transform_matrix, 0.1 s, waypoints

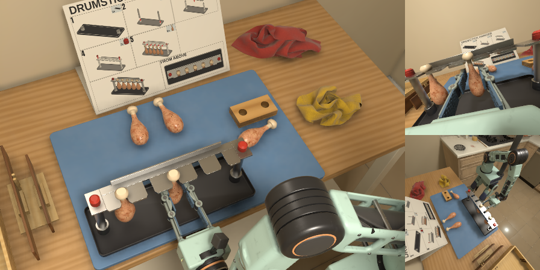R 385 384 121, 100 0 6, 0 -100 -2, 34. Base. Camera -55 579 1037, 49 -28 -82, -42 -91 6
matrix: -0.059 0.003 0.998 0.385 -0.018 -1.000 0.002 0.384 0.998 -0.018 0.059 0.121; gripper: 0.034
base: 0.000 0.000 0.000

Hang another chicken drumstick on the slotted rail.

matrix: -0.058 0.003 0.998 0.384 -0.018 -1.000 0.002 0.384 0.998 -0.018 0.058 0.121; gripper: 0.041
